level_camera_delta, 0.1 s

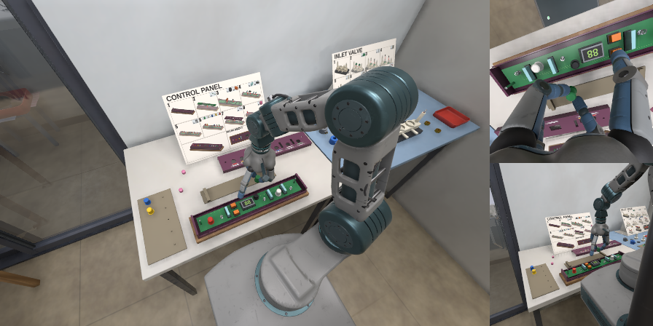R 47 651 438, -1 100 0, -78 -1 62, 13, tips 0 -16 157, 98 0 156, 0 16 157, -97 0 156. Base. Head -23 52. Camera 759, 0 79 61, 100 0 0

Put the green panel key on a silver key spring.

R557498508499506499487t500507496i500500500m500488494r500500500 B500500500 E501500
